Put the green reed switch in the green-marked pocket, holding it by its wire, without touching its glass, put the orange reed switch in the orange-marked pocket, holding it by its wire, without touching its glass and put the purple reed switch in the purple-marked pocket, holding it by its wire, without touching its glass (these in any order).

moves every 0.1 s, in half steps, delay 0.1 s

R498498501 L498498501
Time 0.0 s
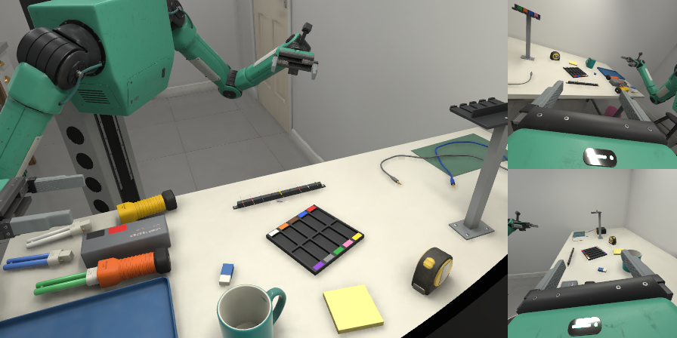C533 R426583366596507526527489404110e330626418 L524587515484507402403480515110e469629619

R498494501 L498494501
R499480503e500482500 L499480503e500482500
R499462503e500464500 L499464503e500464500
R497450504e499454498 L497450504e502454499
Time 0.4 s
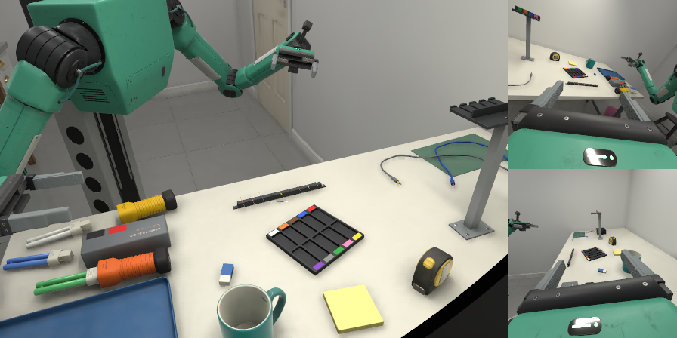C533 R426580366596507526527489404110e330625418 L524584515484507402403480515110e470628619

R496446502e500454496 L496448502e504454500
R498448501e500454496 L498448501e504454500
R501454502e501456497 L500454500e502456499
R499456503e500458500 L499456503e500458500
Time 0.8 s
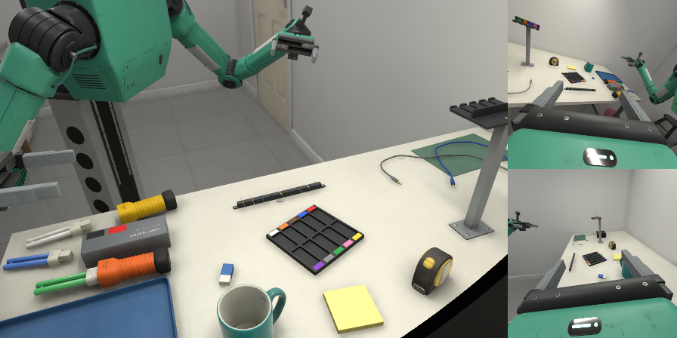C533 R426569366596507526527489404110e329615417 L524574515484507402403480515110e470618619

R499458503e501460502 L499460503e497460499
R496470502e502464508 L499472503e493464499
L498488501
hold
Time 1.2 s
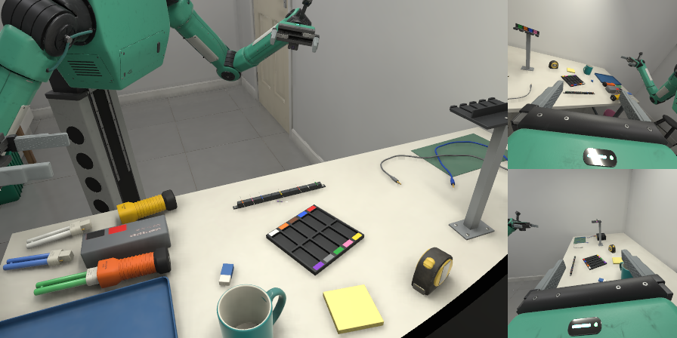C533 R426562366596507526527489404110e330607418 L524567515484507402403480515110e470610619

hold
hold
hold
R518506514484498503460
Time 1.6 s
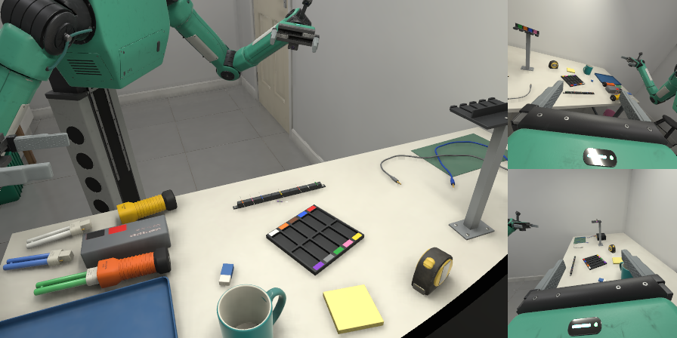C533 R426563366596507526527489404110e330606418 L524567515484507402403480515110e469609619

R540516528469496508460
R560526542454494511460 L499498503
R572532550444490513460
R580536555441488515460
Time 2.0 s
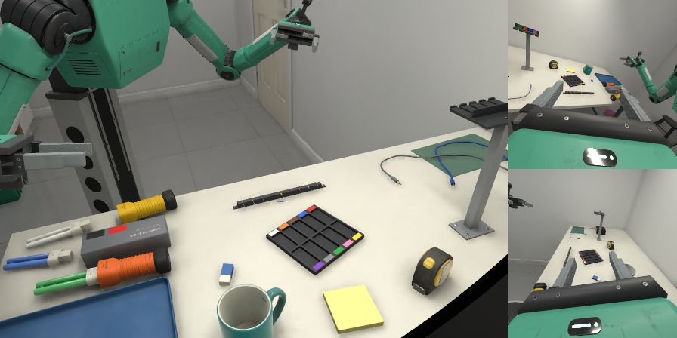C533 R436567372595519526531468411053e331606416 L524567515484507402403480515110e469609619

R580536555442484517469
R579536553443482516500
R579534553446480517500
R579536553448478516500
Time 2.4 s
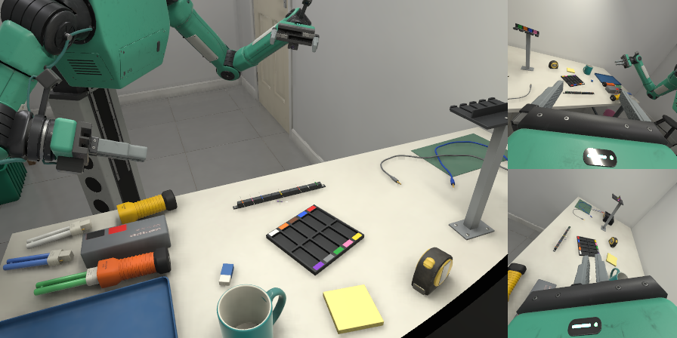C533 R455576384587543524548438439012e335600403 L524567515484507402403480515110e469609619

R579536553450476515500
R579536553451472517500
R577536554453470518500
R571534550457470516500
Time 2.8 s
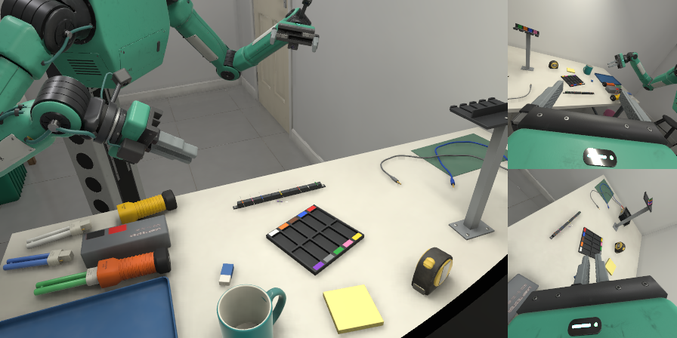C533 R470583393577560522563429470012e341591388 L524567515484507402403480515110e469609619

R564532547460472515500e587422418
R559530540465472515500e596442436
R553528537468472516500e605486465
R552530535469470515500e610520489
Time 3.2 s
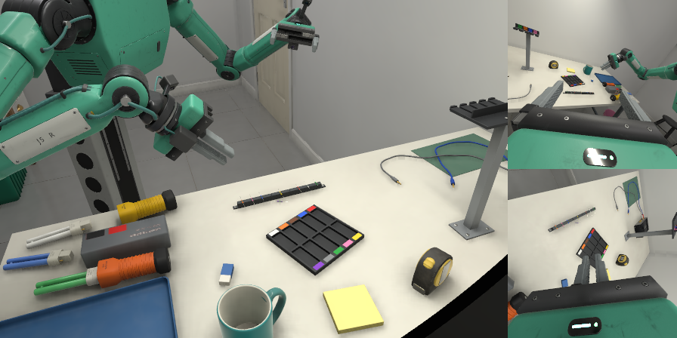C533 R485591403564575517575434507012e364576370 L524567515484507402403480515110e469609619

R557534541468466517500e624536505
R564538545466460521500e638538514
R568540549464454522500
R565544549463448524500
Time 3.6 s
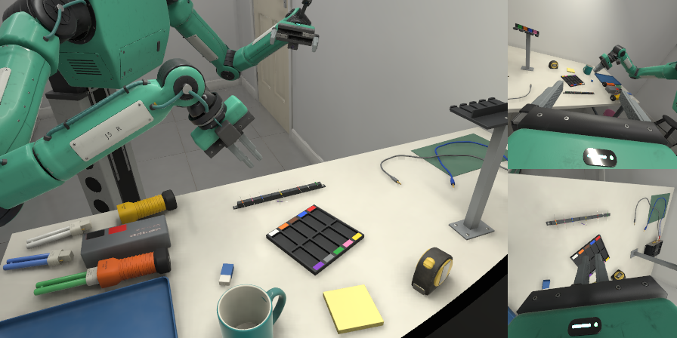C533 R499599412548587514576452543012e391583372 L524567515484507402403480515110e469609619

R560546547466446525500
R555546540469444528500
R546546536474442528500
R537546531476442529500
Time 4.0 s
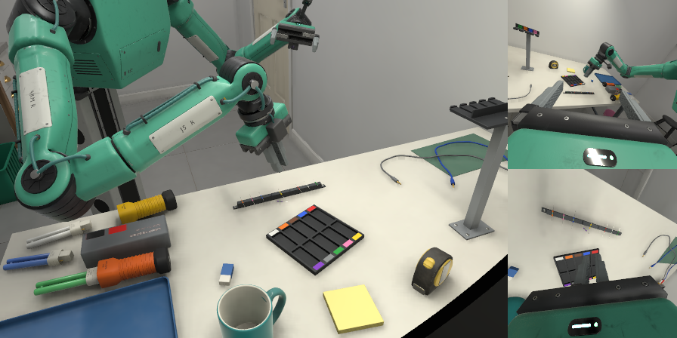C533 R510608419527596508561476576012e411584377 L524567515484507402403480515110e469609619

R527542525482446527500
R518536518485452525500
R508528512490462520500
R503520507493472514500
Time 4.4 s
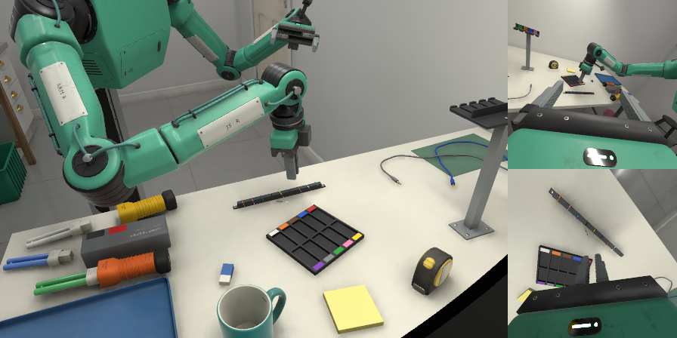C533 R516617424506600502531497595012e428582383 L524567515484507402403480515110e469609619

R499510503497482508500
R498504501500492504500
R497500499499498503500
hold
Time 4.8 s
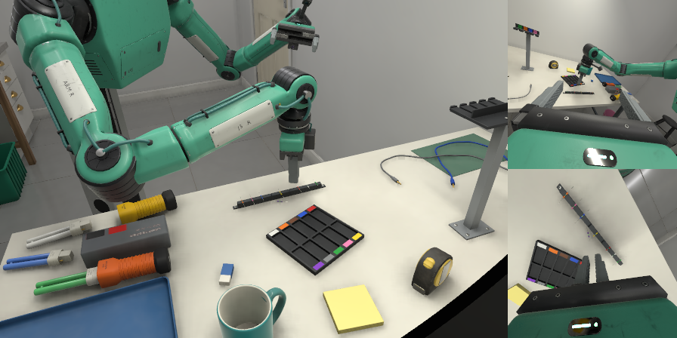C533 R516619424500600500520500598012e432582385 L524567515484507402403480515110e469609619

hold
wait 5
R496496500
hold
hold
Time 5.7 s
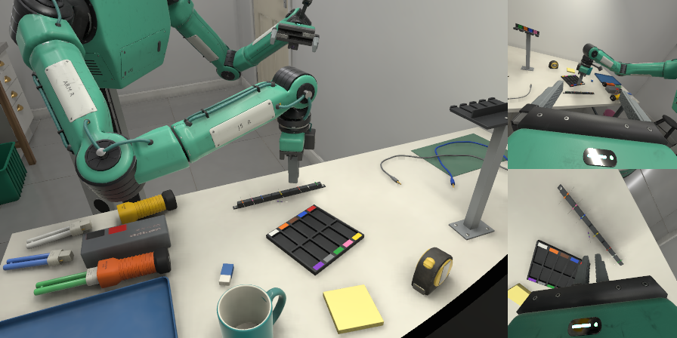C533 R516619424499600500520500598012e432581385 L524567515484507402403480515110e469609619

hold
R491512500500496500500
R485526501500494500500
R485530501502494499500
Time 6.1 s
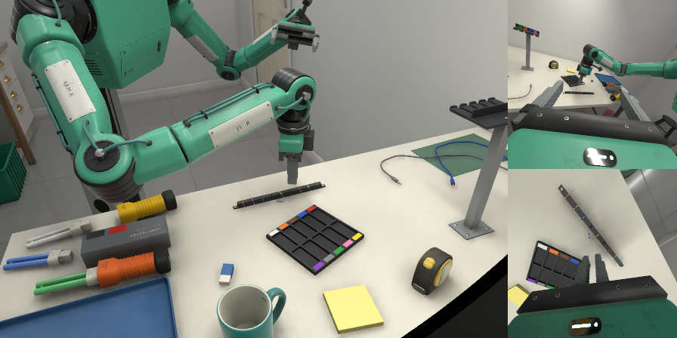C533 R515621424499600500518500598012e432582385 L524567515484507402403480515110e469609619

R491526500
R496522500
R497516499
R498508501
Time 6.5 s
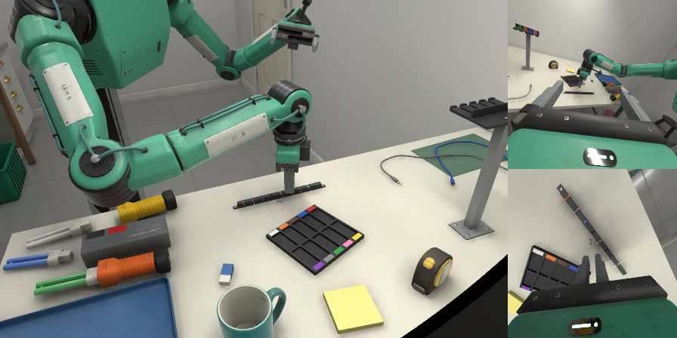C533 R514626424500600501517499599012e429584385 L524567515484507402403480515110e469609619

R498504501
hold
hold
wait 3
R498514501
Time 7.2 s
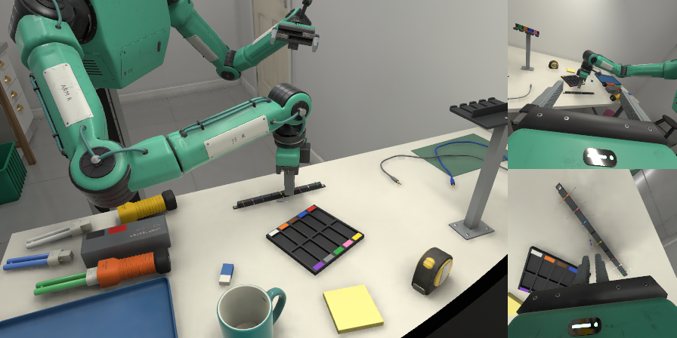C533 R514627424500600501517499599012e429585385 L524567515484507402403480515110e469609619

R501530502
R500534500
R500528500499500498500
R498522501
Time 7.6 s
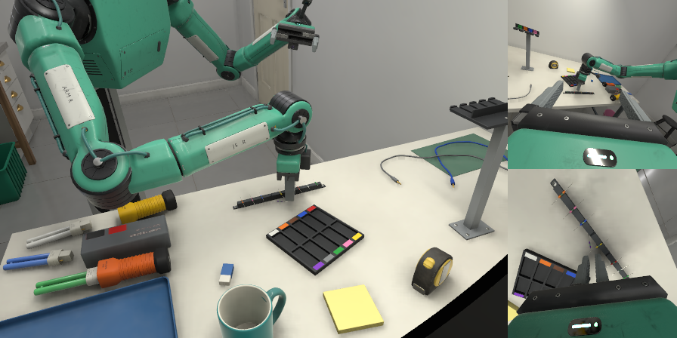C533 R514633424500600501517499599012e428587386 L524567515484507402403480515110e469609619

R498516501
R497508499
hold
R497506499
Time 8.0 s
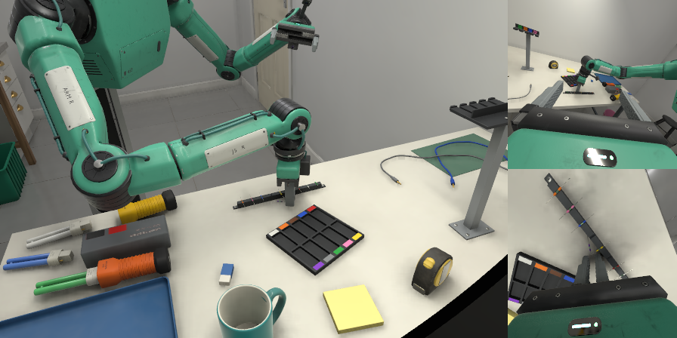C533 R514636424501600500516500599012e428587387 L524567515484507402403480515110e469609619

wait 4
R497506499500500500488
hold
hold
hold
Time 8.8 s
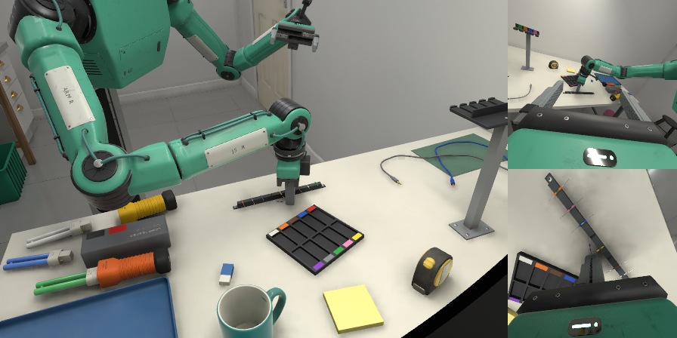C533 R514636424500600500516500599000e428587387 L524567515484507402403480515110e469609619

R496502502
R496496502
R496492497
R496490491
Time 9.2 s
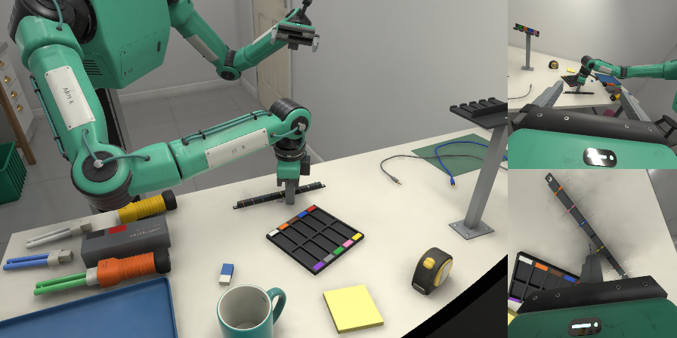C533 R514635424500600500516500599000e428587387 L524567515484507402403480515110e469609619

R496486487
R497482490
R499478494
R498478496
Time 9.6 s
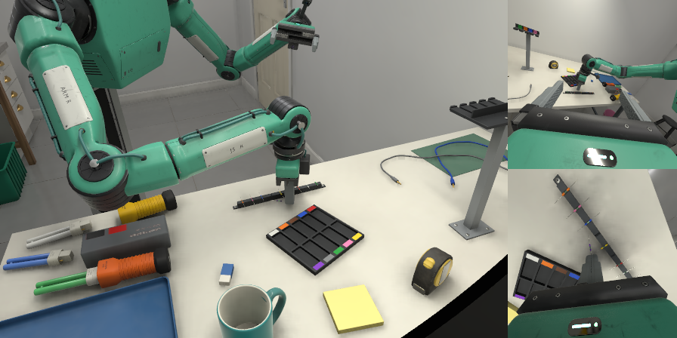C533 R513633422500600500517500599000e427586385 L524567515484507402403480515110e469609619

R497482499
hold
hold
hold
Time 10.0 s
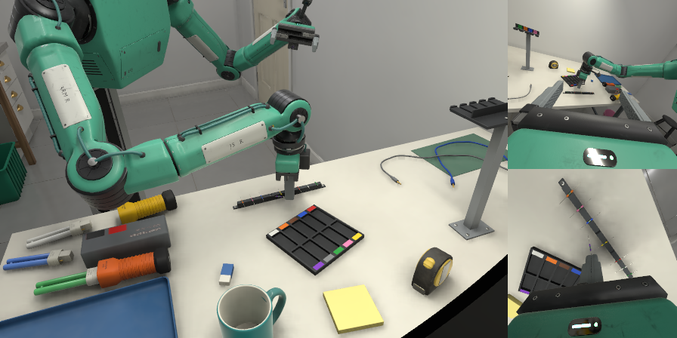C533 R513630422500600500517500599000e427585385 L524567515484507402403480515110e469609619

hold
hold
R500472496500490500500
R500446491499476498500
R502446481499454498500
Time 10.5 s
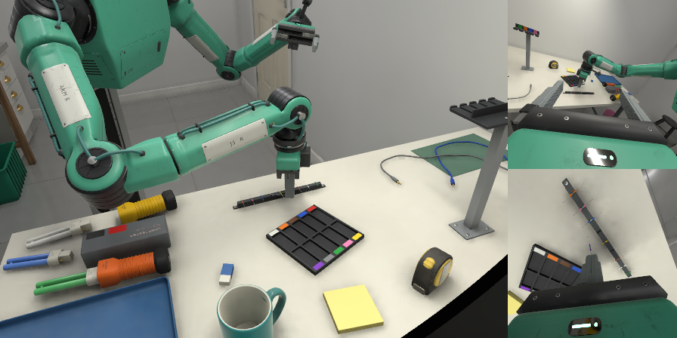C533 R514625421501600500509500600000e428583384 L524567515484507402403480515110e469609619

R501466475499432498500
R504478463498416496500e496460473
R505482451498410496500
R505486440498408496500
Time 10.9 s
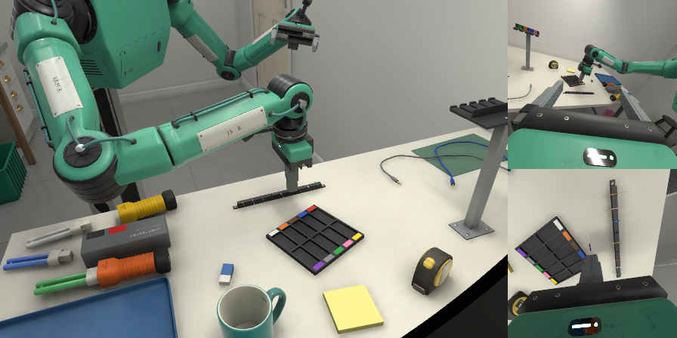C533 R515619413503600499454502589000e427575378 L524567515484507402403480515110e469609619

R503494437498408496500
R503500432496406495500
R503504432494406496500
R501508433494406496500
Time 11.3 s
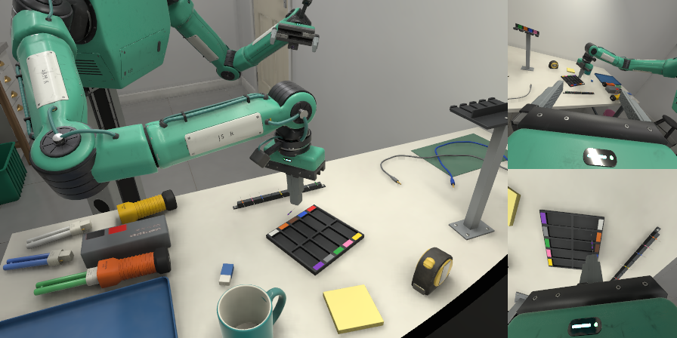C533 R516619399505600500409505541000e423569373 L524567515484507402403480515110e469609619

R500510436494406496500
R501514442494406496500
R498516450494408496500
R497516461494416496500
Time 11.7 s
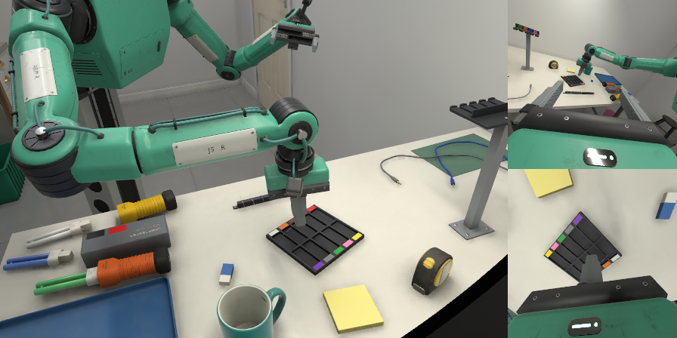C533 R516622388507600500402506483000e420567371 L524567515484507402403480515110e469609619

R496514473494426496500
R497512484495444498500
R497508493495460498500e501492497
R497502499497478499500
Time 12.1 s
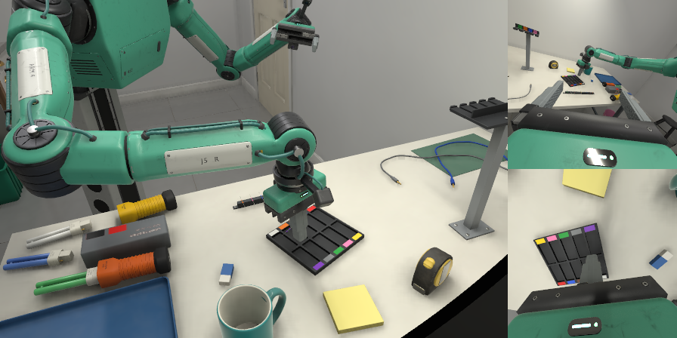C533 R515626382508600499423506437000e418565369 L524567515484507402403480515110e469609619

R498498501499490498500
R498498501500496500500
hold
R499498503
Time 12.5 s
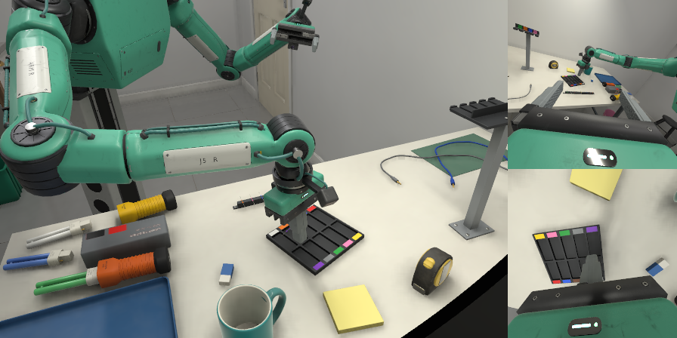C533 R515626382509600499426506433000e418564369 L524567515484507402403480515110e469609619

hold
hold
hold
hold
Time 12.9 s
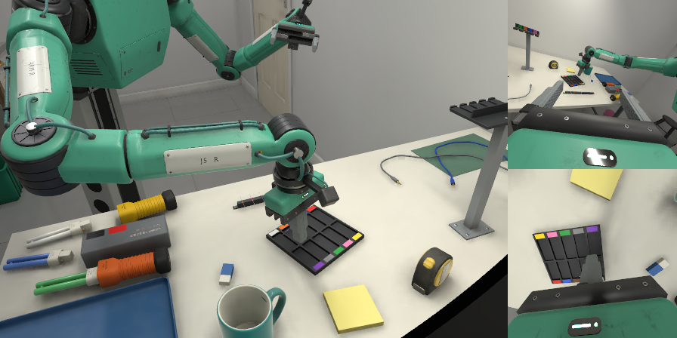C533 R515626382509600499426506433000e418564369 L524567515484507402403480515110e469609619

hold
hold
R499498503
hold
